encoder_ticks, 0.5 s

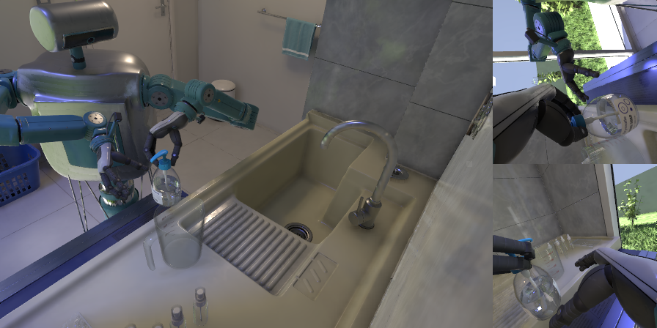R joints 106 -6 -102 120 -158 88 -5, 405 192 105, 27 82 -50, 95 -31 0, 96, tips 15 -12 123, 21 106 124, 4 106 125. L joints 6 72 37 142 98 -67 -55, 409 278 173, 74 4 -67, -5 100 1, 24, tips 15 -26 124, 20 -65 125, 3 -66 125. Torso joints 239. Camera 1113 383 687, -80 14 -59, 11 99 8
3255,1980,886,3408,253,3053,1987,96,15,-12,123,21,106,124,4,106,125,2122,2866,2467,3669,3163,1285,1426,24,15,-26,124,20,-65,125,3,-66,125,239

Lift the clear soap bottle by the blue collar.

3255,1980,886,3409,252,3053,1987,96,15,-12,123,21,106,124,4,106,125,2145,2921,2394,3673,3207,1364,1390,9,17,-63,108,20,-40,115,4,-52,120,239
